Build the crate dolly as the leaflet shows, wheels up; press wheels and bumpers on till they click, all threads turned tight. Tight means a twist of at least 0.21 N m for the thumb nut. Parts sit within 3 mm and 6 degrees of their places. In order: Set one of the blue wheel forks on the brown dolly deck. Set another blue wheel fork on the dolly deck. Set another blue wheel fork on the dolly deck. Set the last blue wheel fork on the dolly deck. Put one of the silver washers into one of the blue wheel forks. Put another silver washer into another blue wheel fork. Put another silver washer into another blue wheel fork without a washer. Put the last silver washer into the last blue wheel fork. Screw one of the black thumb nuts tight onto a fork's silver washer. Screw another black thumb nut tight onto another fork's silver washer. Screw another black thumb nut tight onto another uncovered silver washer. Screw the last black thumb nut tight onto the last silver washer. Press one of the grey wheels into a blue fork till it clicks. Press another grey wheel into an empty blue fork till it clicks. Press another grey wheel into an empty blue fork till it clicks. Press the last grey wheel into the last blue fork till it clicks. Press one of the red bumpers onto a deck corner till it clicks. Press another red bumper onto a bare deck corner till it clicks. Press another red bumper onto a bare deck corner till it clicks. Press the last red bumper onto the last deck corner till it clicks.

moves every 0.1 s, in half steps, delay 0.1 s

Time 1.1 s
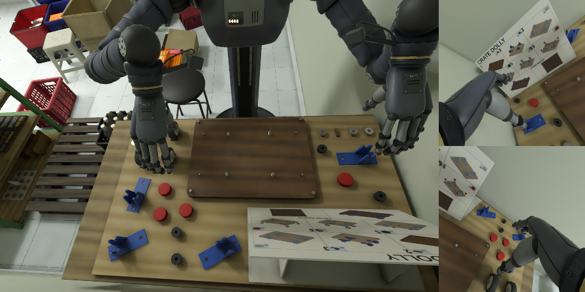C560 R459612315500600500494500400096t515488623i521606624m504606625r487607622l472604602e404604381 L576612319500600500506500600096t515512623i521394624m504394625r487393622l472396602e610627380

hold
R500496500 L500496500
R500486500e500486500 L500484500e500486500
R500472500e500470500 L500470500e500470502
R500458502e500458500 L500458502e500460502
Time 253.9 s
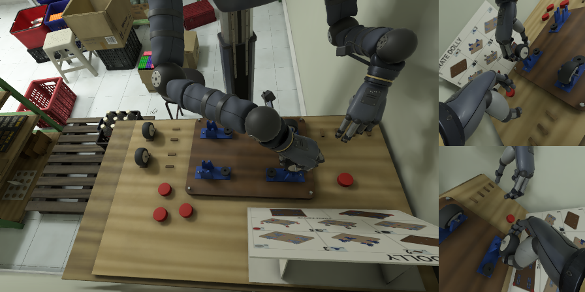C560 R539645316499600498600501493055t513512624i524581625m506582625r490543556l478542551e455608366 L576641339500600500549500587047t516484624i524423626m506422626r490460566l479461560e595628428

Rt509559474m499470490
hold
hold
R500490498
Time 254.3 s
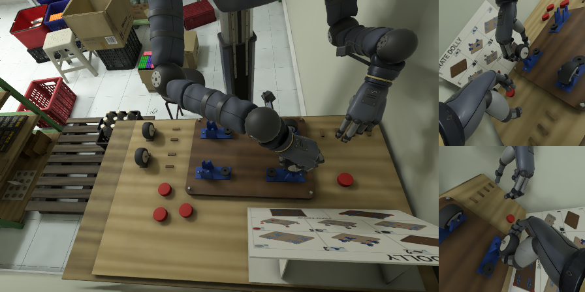C560 R539645316499600498600500493055t514511624i524581625m506582625r490543556l478542551e455608366 L576640339500600500549500587047t516484624i524423626m506422626r490460566l479461560e595628428

R500484500
R498486502
R498496502
hold
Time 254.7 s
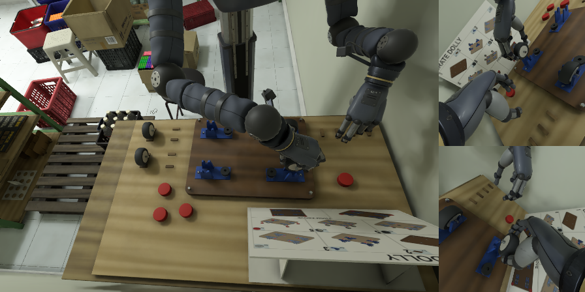C560 R538643316499600498600500493055t514511624i524581625m506582625r490543556l478542551e455607365 L576640339500600500549500587047t516484624i524423626m506422626r490460566l479461560e595628428

hold
hold
R502500500498504500500
R502502500498508500500
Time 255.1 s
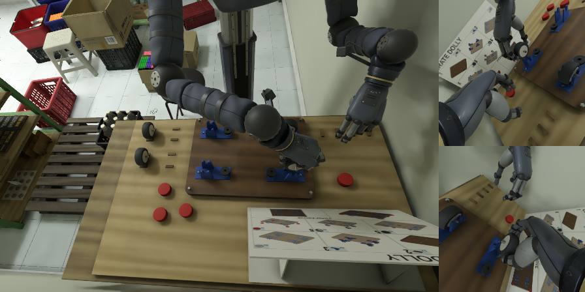C560 R539643316499600497600500491055t514511624i524581625m506582625r490543556l478542551e455607365 L576641339500600500549500587047t516484624i524423626m506422626r490460566l479461560e595628428

R500506502
R500510500
R500512500
R500510500
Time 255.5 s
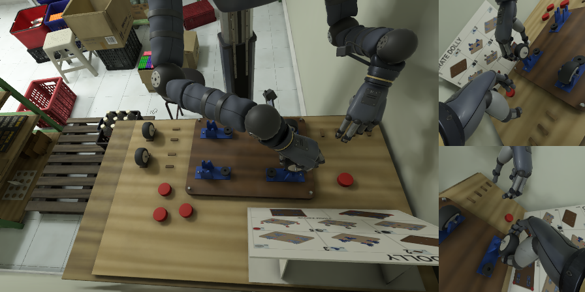C560 R539645316500600497599500490055t514511624i524581625m506582625r490543556l478542551e455608366 L576640339500600500549500587047t516484624i524423626m506422626r490460566l479461560e595628428

R500500500
Rt509559474
R500500500
hold
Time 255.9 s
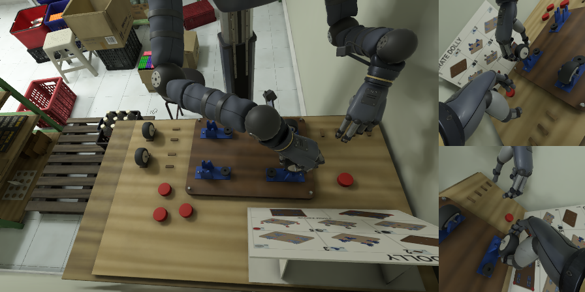C560 R539645316499600497599500490055t517511625i524582625m506581625r490543556l478542551e455608366 L576641339500600500549500587047t516484624i524423626m506422626r490460566l479461560e595628428

hold
hold
R500492500
R500486500
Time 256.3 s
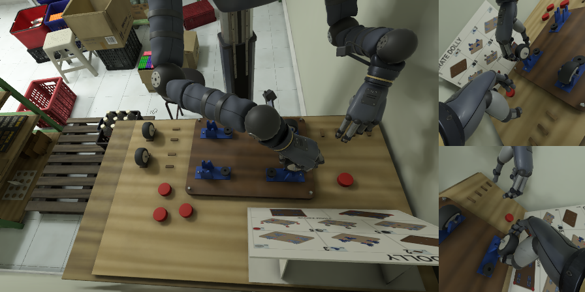C560 R539644316499600497599500490055t518511625i524582625m506581625r490543556l478542551e454608366 L576640339500600500549500587047t516484624i524423626m506422626r490460566l479461560e595628428

R500488500t504559474
hold
hold
hold
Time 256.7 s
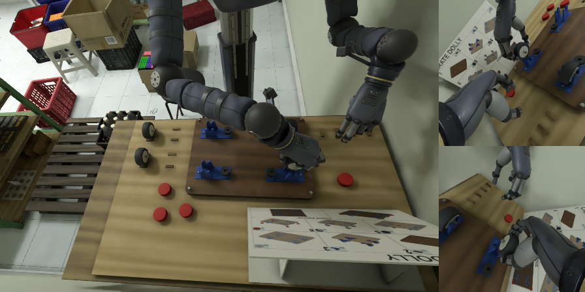C560 R539643316499600497599500490055t517511625i524582625m506581625r490543556l478542551e454608366 L576640339500600500549500587047t516484624i524423626m506422626r490460566l479461560e595628428

R500500500500496500500
R500502500500490500500
R500504500500490500500
R500508500
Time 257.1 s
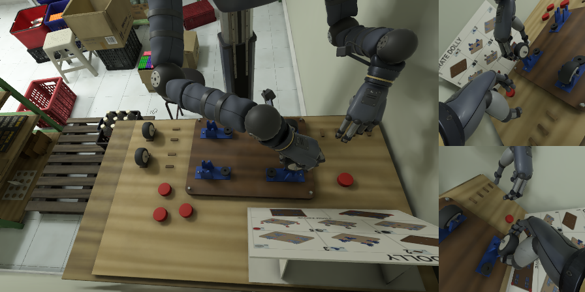C560 R539644316500600497600500495055t517511625i524582625m506581625r490543556l478542551e455607365 L576641339500600500549500587047t516484624i524423626m506422626r490460566l479461560e595628428

R500510500t503559474
R500510502
R500510500
R500512500
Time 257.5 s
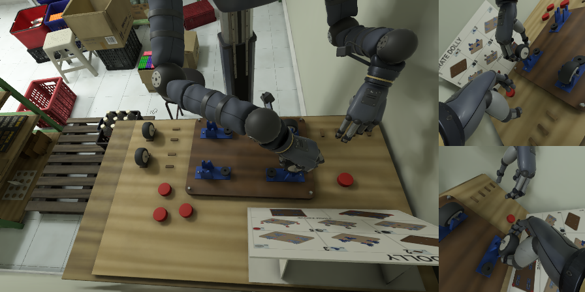C560 R539646316500600497600500495055t515511624i524581625m506581625r490543556l478542551e455608366 L576641339500600500549500587047t516484624i524423626m506422626r490460566l479461560e595628428

R500510500
R500506500
hold
hold
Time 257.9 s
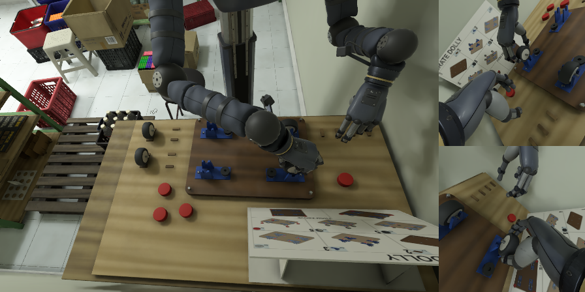C560 R539648316500600497600500495055t515511624i524581625m506581625r490543556l478542551e455608366 L576641339500600500549500587047t516484624i524423626m506422626r490460566l479461560e595628428

R498512500
R498522500
R500526500
R502522500
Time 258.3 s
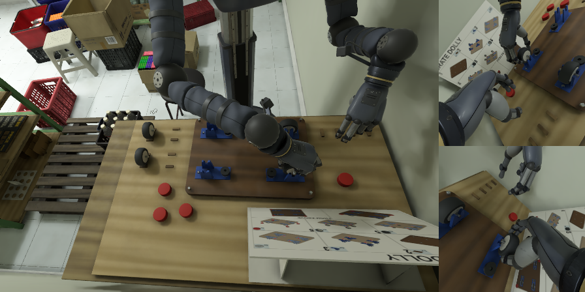C560 R539651316500600498600500495055t515511624i524581625m506581625r490543556l478542551e456609367 L576641339500600500549500587047t516484624i524423626m506422626r490460566l479461560e595628428

R500520500
R500516500
R500518500
R500522500
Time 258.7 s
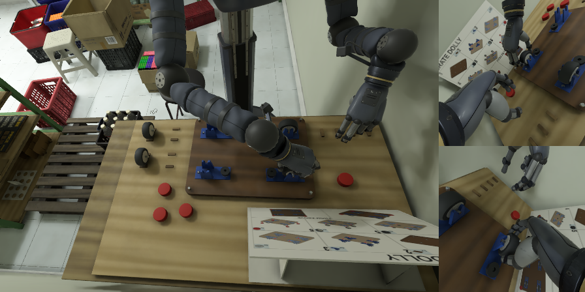C560 R539656316500600497600500495055t515511624i524581625m506581625r490543556l478542551e456610368 L576640339500600500549500587047t516484624i524423626m506422626r490460566l479461560e595628428

R500522502
R498530502
R498538500
R498546500
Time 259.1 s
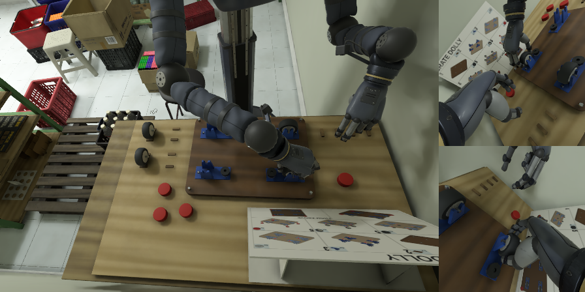C560 R539656316501600496600499495055t514510624i524580625m506581625r490543556l478542551e457611368 L575640340500600500549500587047t516484624i524423626m506422626r490460566l479461560e595628428

hold
R496542500
R496524500
R496506500
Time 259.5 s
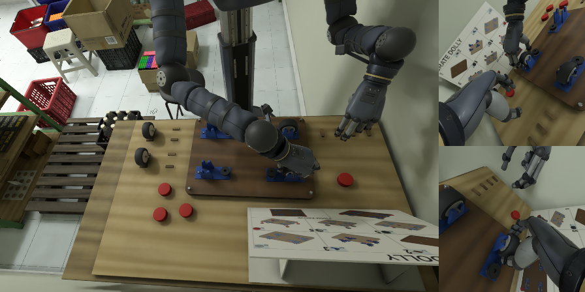C560 R539656316500600497600500495055t514510624i524580625m506580625r490543556l478542551e457611368 L575640339500600500549500587047t516484624i524423626m506422626r490460566l479461560e595628429

R496498500
R496494500500498500500
R498494498
R498494498
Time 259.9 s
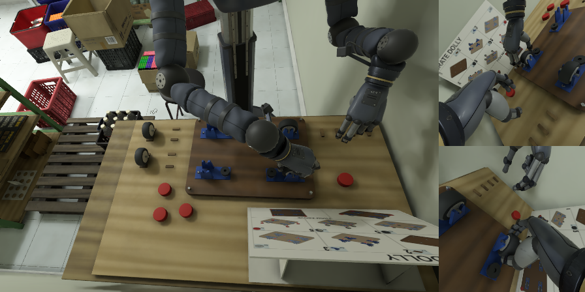C560 R539656316500600497600500496055t515510624i524580625m506581625r490543556l478542551e456611368 L576641339500600500549500587047t516484624i524423626m506422626r490460566l479461560e595628428

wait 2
Rt502533493i499484498m500485496
R498492498t499500500i500499500m500499500
Rt500499500i500501500m500501500
R498490498t500498500i500502500m500502500
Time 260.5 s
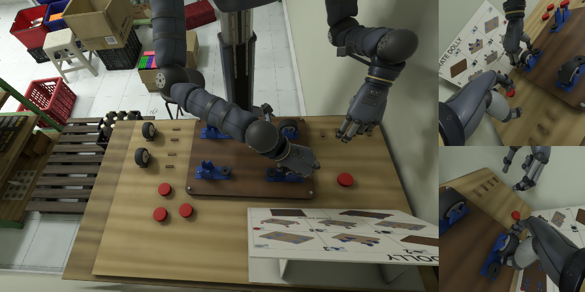C560 R539655316500600497600500496060t515508624i524583625m506583625r490543556l478542551e456610368 L576640339500600500549500587047t516484624i524423626m506422626r490460566l479461560e595628428

R498490500t500497500i500503500m500503500
R498490500t500492499i500508500m500507500r500499502l500499501
R500472500t500488499i500515500m500515500r501496503l501498505
R500450500t500492500i500510500m500511500r500499505l500499504
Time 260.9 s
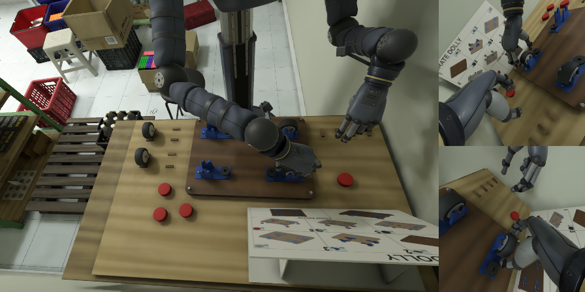C560 R539651316500600497600500496075t515501624i524592625m506591625r490541557l478540552e456609367 L576641339500600500549500587047t516484624i524423626m506422626r490460566l479461560e595628428

R500436500t500498501i500503500m500504500r500499504l501498504
R500432502i500498500m500498500r500501505l501499504
R500430502t500502500l501499504
R500430500r500501503
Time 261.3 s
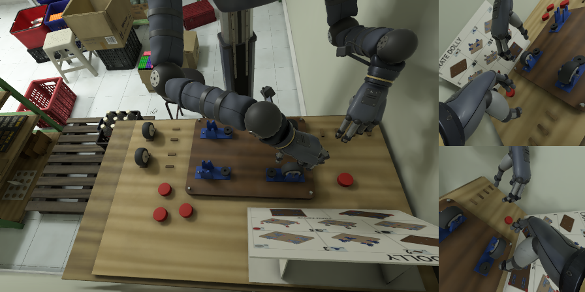C560 R539635316500600497600500496080t515499624i524594625m506594625r490541564l479539559e455605364 L576640339500600500549500587047t516484624i524423626m506422626r490460566l479461560e595628428

R500430500t500501500r500500502
R500436500
R500460500r500499501
R500486500r500499501
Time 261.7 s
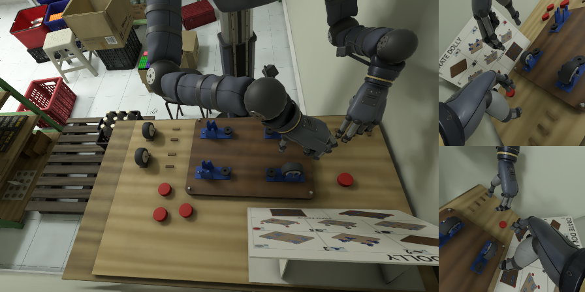C560 R539624316500600497600500496080t515500624i524594625m506594625r490541565l479539559e455601360 L576640339500600500549500587047t516484624i524423626m506422626r490460566l479461560e595628428

hold
hold
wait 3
R498500500500502498500
R496500498502506496500
